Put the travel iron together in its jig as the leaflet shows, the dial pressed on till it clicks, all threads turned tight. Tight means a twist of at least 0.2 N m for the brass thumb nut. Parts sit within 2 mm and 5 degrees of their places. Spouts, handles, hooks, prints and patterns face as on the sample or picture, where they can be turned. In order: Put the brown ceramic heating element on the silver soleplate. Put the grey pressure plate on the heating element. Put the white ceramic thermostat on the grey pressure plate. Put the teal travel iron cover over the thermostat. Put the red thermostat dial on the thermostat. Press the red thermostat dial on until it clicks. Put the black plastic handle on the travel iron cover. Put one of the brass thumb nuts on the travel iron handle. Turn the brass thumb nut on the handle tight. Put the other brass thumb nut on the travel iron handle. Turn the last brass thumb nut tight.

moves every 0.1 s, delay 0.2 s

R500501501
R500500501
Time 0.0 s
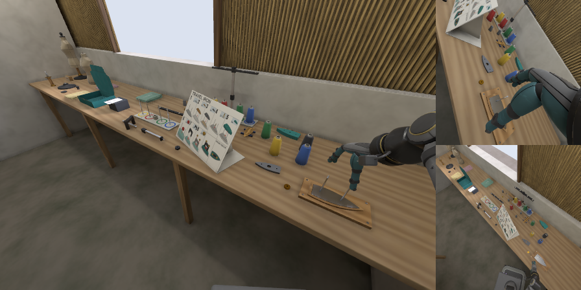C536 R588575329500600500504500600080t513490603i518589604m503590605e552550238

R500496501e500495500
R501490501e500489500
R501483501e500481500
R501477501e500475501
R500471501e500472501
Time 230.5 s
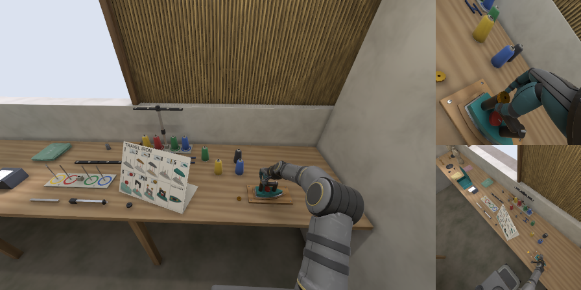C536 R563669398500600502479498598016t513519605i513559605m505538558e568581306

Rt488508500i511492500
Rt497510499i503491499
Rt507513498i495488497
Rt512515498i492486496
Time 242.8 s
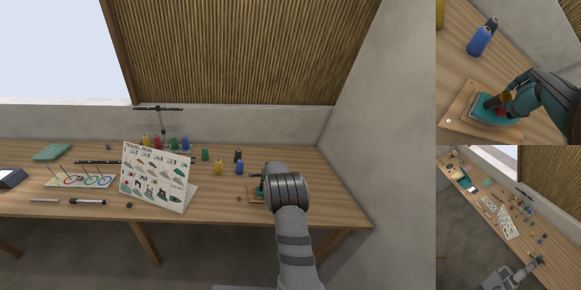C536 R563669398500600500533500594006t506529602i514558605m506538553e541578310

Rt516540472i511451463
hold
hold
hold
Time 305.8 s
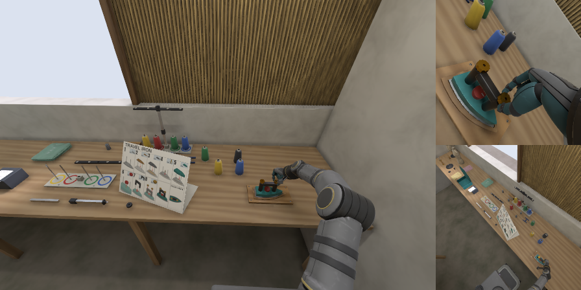C536 R581669398500600501478499597011t510522605i516553606m506537559e575585305

Rt500495500i499505500
Rt498495500
Rt493497499i505502499
Rt487501500i511498500
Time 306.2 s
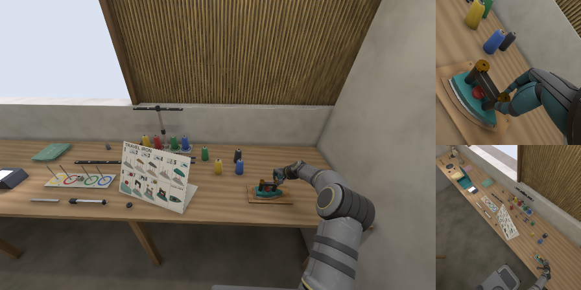C536 R581669398500600501478499597014t515520605i513556606m506537559e575585305

Rt484506500i514494500
Rt488508500i510493500
Rt497510500i503491499
Rt507513499i496488497
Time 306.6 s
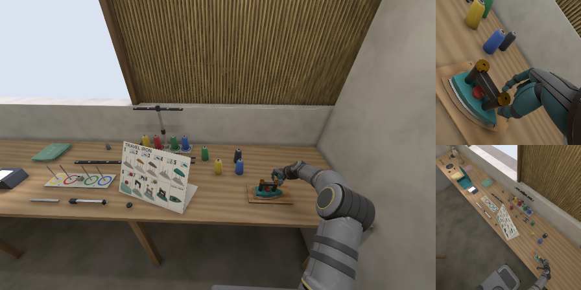C536 R581669398500600501478500597015t504519605i522557606m506537559e575585305

Rt511515498i492485496
Rt513509499i494489497
Ri494490496
Rt513509498i494490495
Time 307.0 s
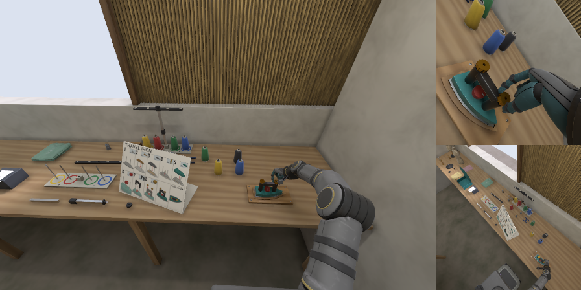C536 R581669398500600501478500597003t500527605i525549605m506537559e575585305

R500502500t512511497i493490495
Rt512512496i493489495
Rt512513496i494488495
Rt511515495i495487495
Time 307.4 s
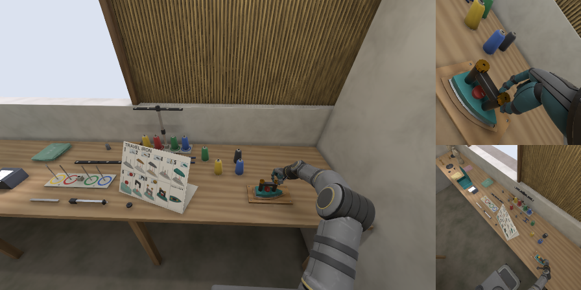C536 R581669398500600501478499597007t504524605i523550605m506537559e575585305

Rt510516495
Ri498486495
Rt502499499i497501499
Rt501496499i498504499
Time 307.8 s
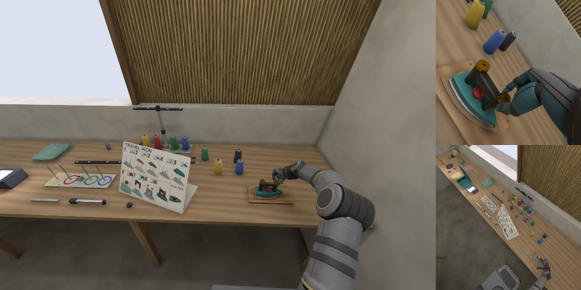C536 R581669398500600501478499597011t512522605i515554606m506537559e575586305

Rt500495500i499504500
Rt496497500i502503500
Rt490500500i509500500
Rt485504500i513496500
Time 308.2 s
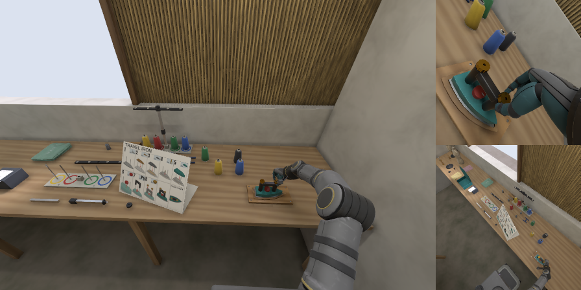C536 R581669398500600501478499597015t514519604i513557605m506537559e575586305

Rt486507500i513493500
Rt493509500i506492500
Rt503512499i498489498
Rt511515498i493486496
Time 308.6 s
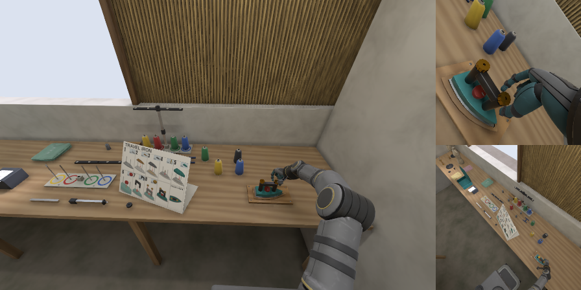C536 R581669398500600501478500597013t501520605i525555605m506537559e575586305

Rt513510499i493488496
hold
Rt512509499
Rt512510497i493489495
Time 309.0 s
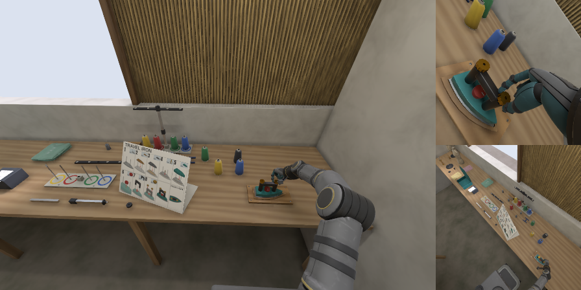C536 R582669398500600501478499597003t501527604i525549605m506537559e575586305

Rt513511497
Rt513512496i493489495
Rt512513495i494488494
Rt511515495
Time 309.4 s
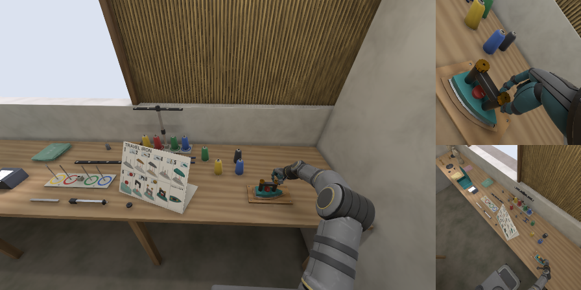C536 R581669398500600501478499597007t504524605i521551606m506537559e575586305

Rt510516495i498485495
Rt505500500i498500500
Rt503497500i499502500
Rt502495500i499504500
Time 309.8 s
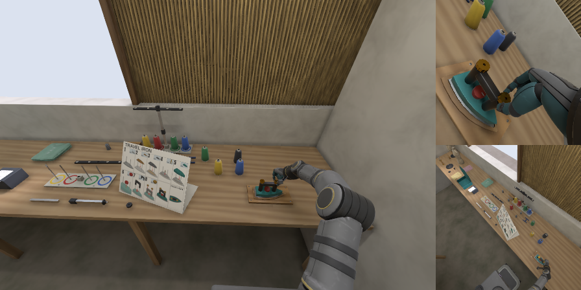C536 R581669398500600501478499597011t512522605i514554605m506537559e575586305

R500501500t499496499i500503499
Rt493498500i506501500
Rt487503500i512497500
Rt484507500i514494500
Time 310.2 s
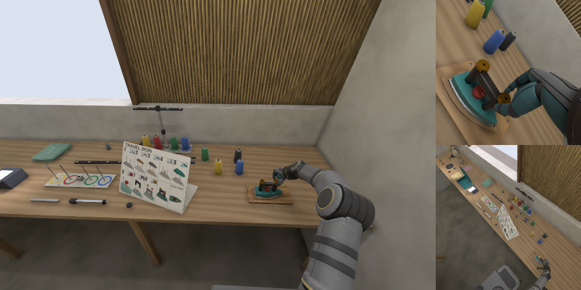C536 R581669398500600501478499597017t514518605i513558605m506537559e575586305

Rt489508500i509493500
Rt499510500i501490499
Rt508513499i494487497
Rt512515498i492485495
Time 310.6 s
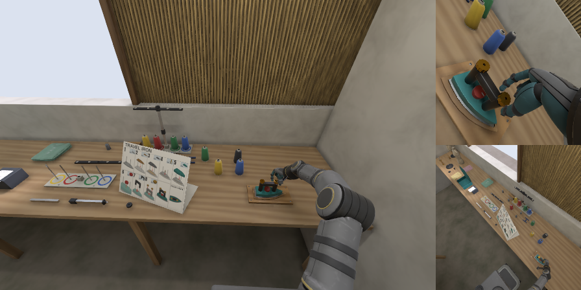C536 R581669398500600501478500597010t499522605i527554605m506537559e575586305

Rt513509499i494490496
Ri494490496
Rt513509498i493490495
Rt512511497
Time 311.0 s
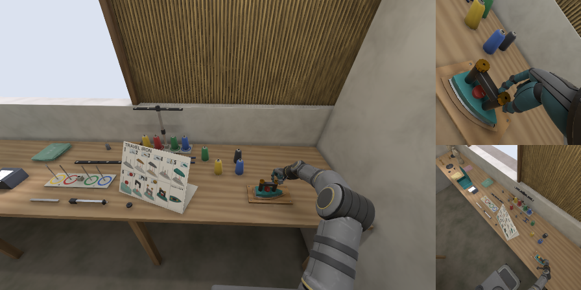C536 R581669398500600501478499597003t500527605i525548605m506537559e575586305

Rt513512496i494489495
Ri494488495
Rt512514495
hold
